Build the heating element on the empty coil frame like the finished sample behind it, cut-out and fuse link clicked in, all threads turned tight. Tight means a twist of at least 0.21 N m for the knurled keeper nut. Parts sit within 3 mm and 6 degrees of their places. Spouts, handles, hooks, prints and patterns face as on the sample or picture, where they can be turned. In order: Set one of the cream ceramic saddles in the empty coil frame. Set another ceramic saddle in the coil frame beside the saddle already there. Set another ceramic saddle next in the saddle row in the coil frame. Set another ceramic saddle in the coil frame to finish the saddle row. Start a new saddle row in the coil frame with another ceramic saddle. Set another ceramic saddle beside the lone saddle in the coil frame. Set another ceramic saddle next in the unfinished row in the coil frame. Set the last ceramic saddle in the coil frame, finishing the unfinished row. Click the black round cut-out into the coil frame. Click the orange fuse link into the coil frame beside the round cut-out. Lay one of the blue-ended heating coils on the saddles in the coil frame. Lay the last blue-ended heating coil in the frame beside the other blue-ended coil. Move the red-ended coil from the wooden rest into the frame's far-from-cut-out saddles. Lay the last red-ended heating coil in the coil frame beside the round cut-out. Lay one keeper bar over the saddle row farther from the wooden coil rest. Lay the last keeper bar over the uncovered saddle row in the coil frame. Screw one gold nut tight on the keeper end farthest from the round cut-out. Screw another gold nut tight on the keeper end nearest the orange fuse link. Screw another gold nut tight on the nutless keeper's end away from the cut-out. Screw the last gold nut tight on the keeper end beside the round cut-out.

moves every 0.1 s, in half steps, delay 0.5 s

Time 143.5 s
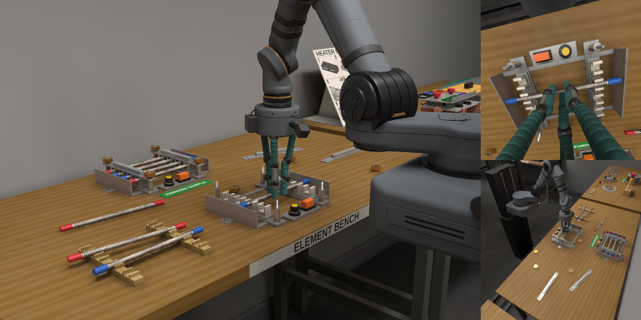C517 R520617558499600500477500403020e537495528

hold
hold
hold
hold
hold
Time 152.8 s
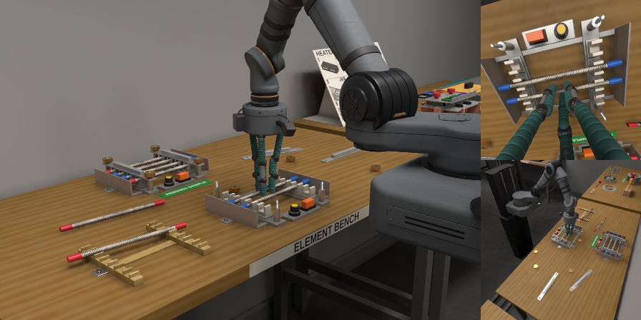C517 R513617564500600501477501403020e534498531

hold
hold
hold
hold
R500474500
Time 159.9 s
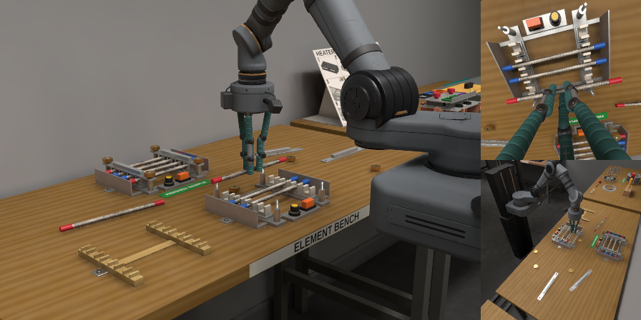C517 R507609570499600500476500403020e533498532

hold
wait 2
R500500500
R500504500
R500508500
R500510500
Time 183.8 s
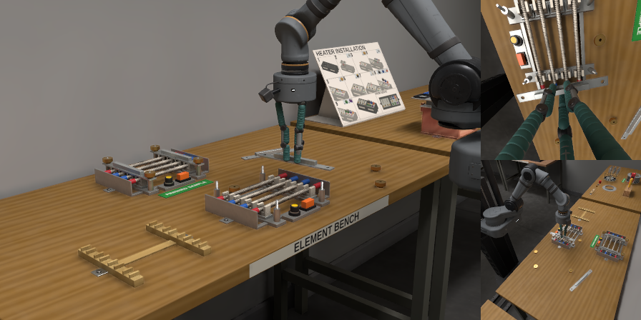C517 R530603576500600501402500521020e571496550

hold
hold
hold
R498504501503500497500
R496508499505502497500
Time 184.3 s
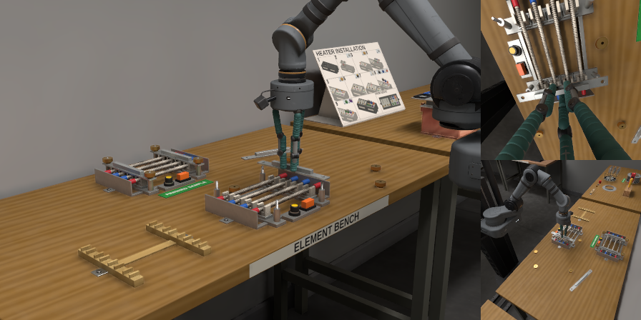C517 R529606575499600500403499523020e570497550

R496510499
R498508501
R501508502
R500510500
R499510498
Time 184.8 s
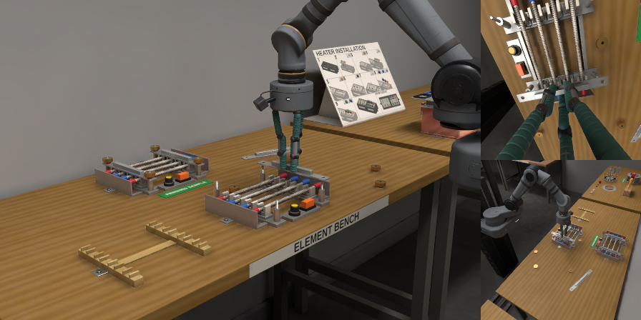C517 R529607575501600502403500524020e568498549

R500510500
R500510500
R500510500
R500510500
R500508500
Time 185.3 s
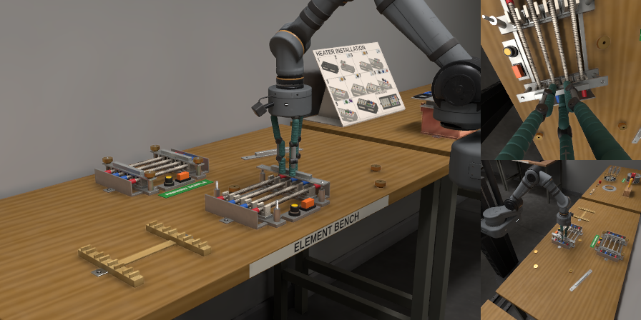C517 R528610575501600502403500524020e567499549

hold
R501502498
hold
hold
R500498500499500498511
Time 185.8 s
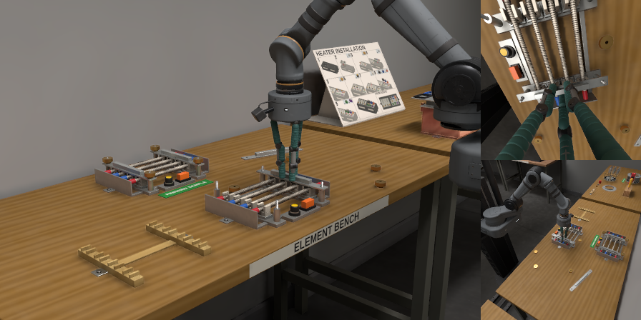C517 R528613575501600502403500524020e566500550

hold
hold
hold
hold
hold
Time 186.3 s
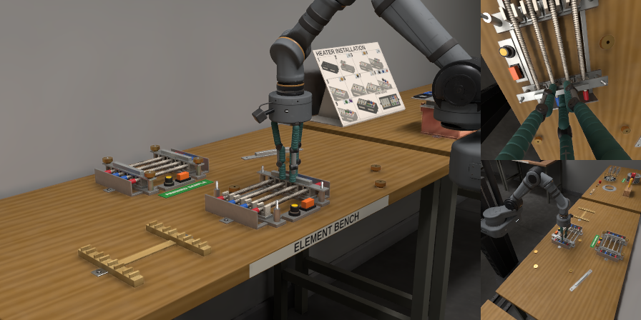C517 R529613575501600503403500524020e566500550

hold
R500476500
R500454506501498502500
R498446532502488501500
R494452562504478501500
R490472594507466502500
R489492615509458504500
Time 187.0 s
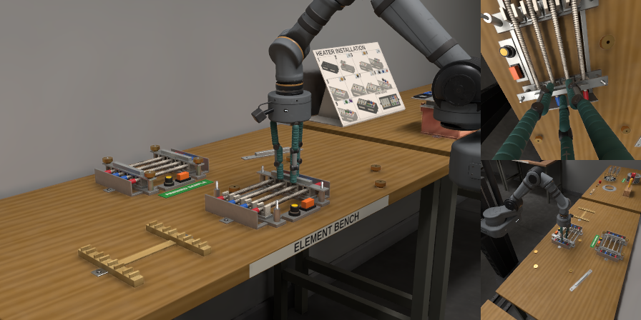C517 R529612575501600502403501524031e567499550

R487502623509454504500
R487502623511454501500
R487500623513454501500
R487500623513454503500
R487500623513454503500
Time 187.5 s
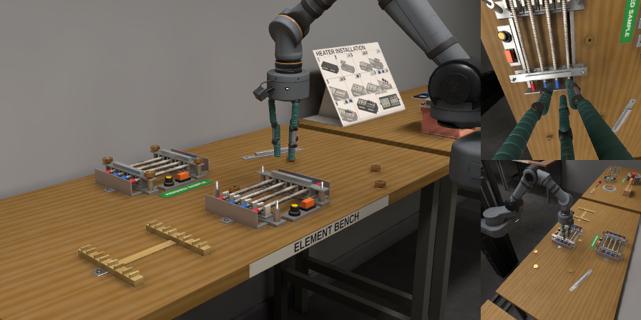C517 R527601590498600507400498504031e570498558

R487500623515454500500
R487500623514456498500
R487500623516456498500
R487500623516454500500
R487502621516456498500
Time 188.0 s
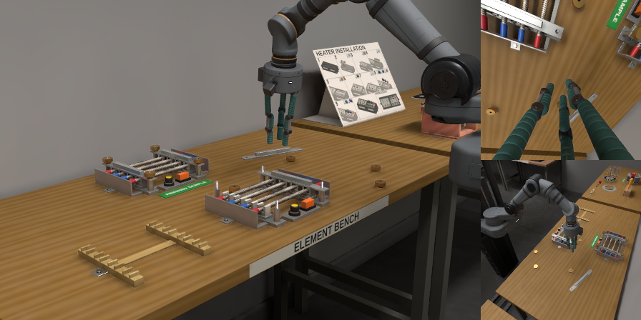C517 R524601624493599515408500461031e569505579

R488512609514462498500
R488528586512468499500
R491548550508482500500
R493560519504494501500
R494550502
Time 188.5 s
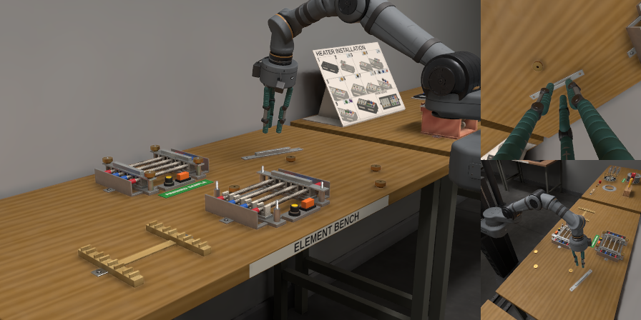C517 R521601657488596524432509427031e570520600

R498532499
R498516501
R500506500
hold
hold
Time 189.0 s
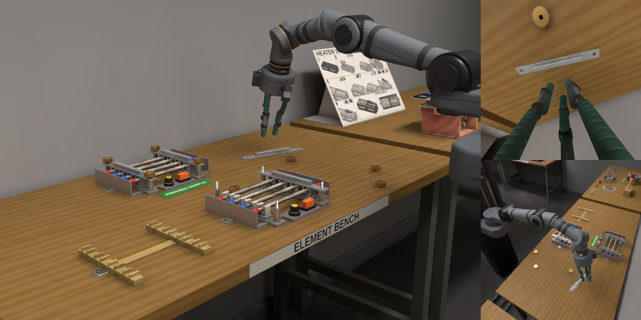C517 R520612673485595528447516417031e570535609

hold
hold
R500508500500500500505
R498514501
R499518502
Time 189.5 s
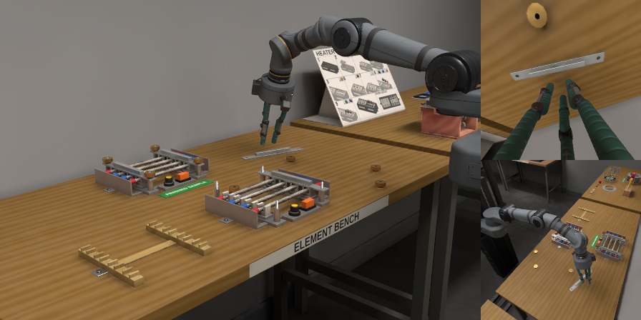C517 R520615673484595528447516417031e570535609

R499516502
R501516502
R500514500
hold
hold
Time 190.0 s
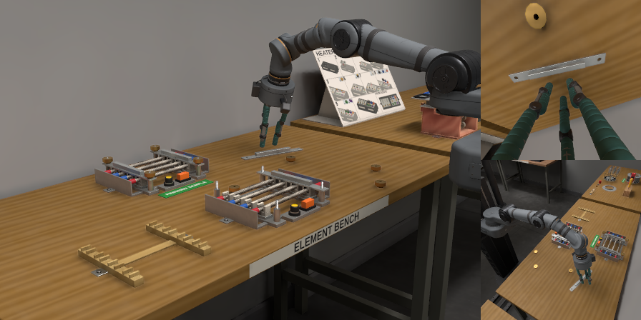C517 R519618673484595528447516417036e570537609

hold
R506500492
R514500484
R528500472
R536500464
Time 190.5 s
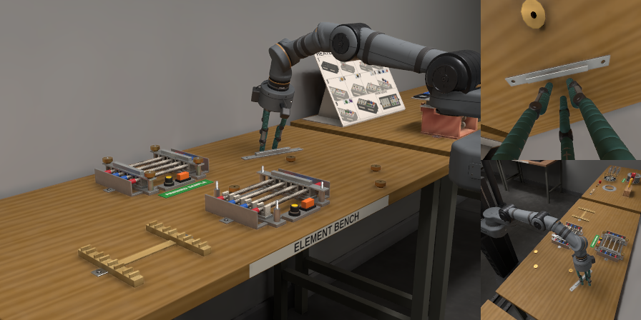C517 R519620673484595528447516417036e570539609

R537500461e510448468
R535500462
R529502468
R523502477
R517502485
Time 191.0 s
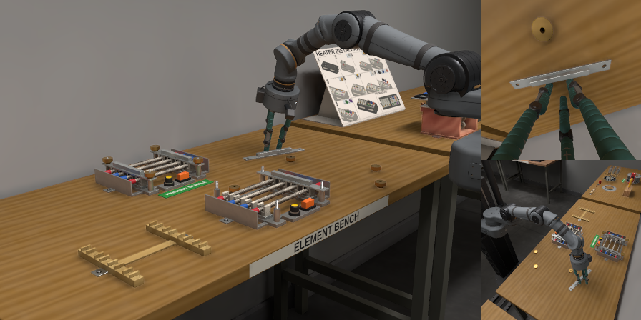C517 R525620668484594529447516417036e571527605

R511502489
R507500494
hold
hold
hold
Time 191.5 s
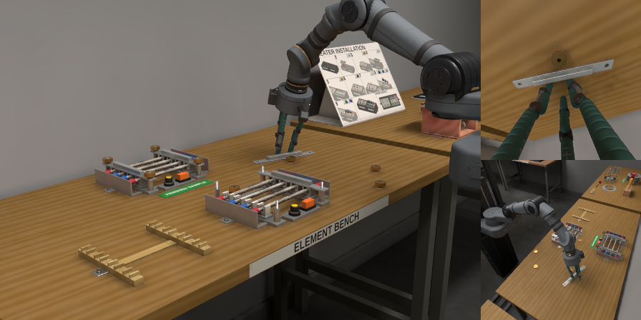C517 R532620661484594529447516417036e573519600

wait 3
R499482498
R499466496495500497500
R500474484483500490500
R501492473471500483500
R500504469468498482500
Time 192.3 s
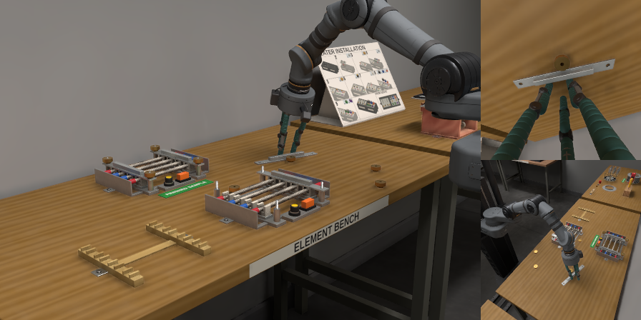C517 R532620660484595528447516417036e574518599

R501506473471498485500
R501504479478500489500
R501502487488500493500
R500502492493500498500
hold
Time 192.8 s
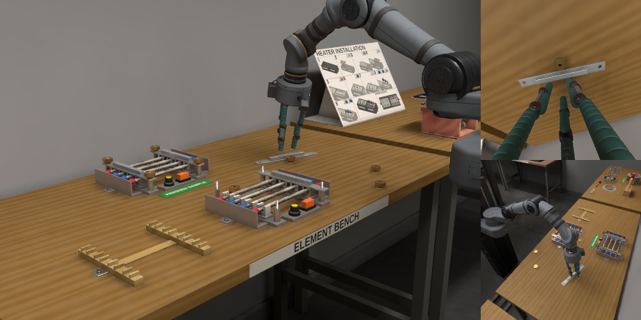C517 R532616656493599514448508415036e572523604

hold
hold
hold
R501514502
R502526501
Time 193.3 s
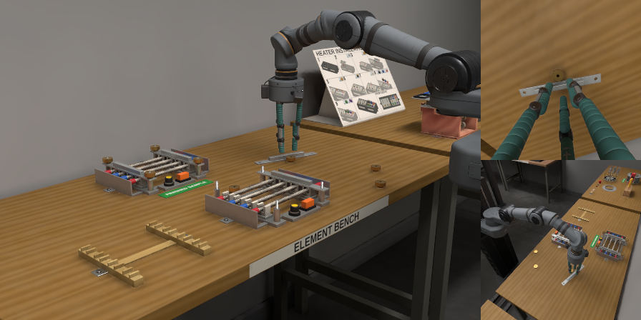C517 R532617651500600500449500414036e571531608

R502528501500502500500
R500522500
R500512500
hold
hold
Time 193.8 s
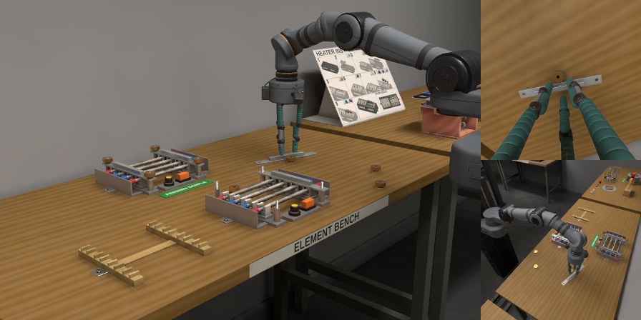C517 R533619652500600500449500414036e571533609

R500500500500500500464
hold
hold
hold
hold
hold
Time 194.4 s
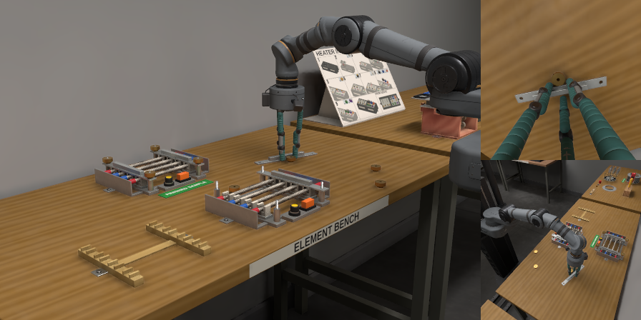C517 R533622652500600500448500415036e571534609

hold
hold
hold
hold
R500476500
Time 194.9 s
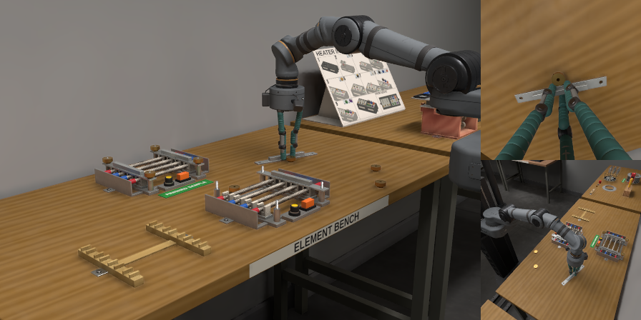C517 R533622652500600500448500415021e571534609

R500450500
R498420494500502500500
R495408483500506500500
R485428452499516498500
R476460419499526498500
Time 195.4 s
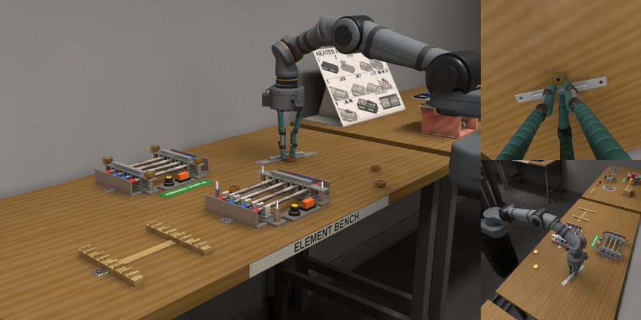C517 R533621652500600500448500415020e571533609

R468484395501534498500
R467496385500538500500
R467500383500540500500
R467500385499540498500
R465500383499540498500
